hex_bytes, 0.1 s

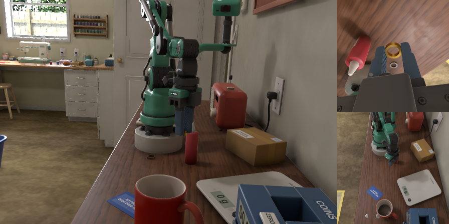R 43 199 642, 0 100 0, -67 0 -74, 20. Camera 316, 1 24 97, 100 -4 0

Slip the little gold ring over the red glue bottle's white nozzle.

7A3722799800800800FC9
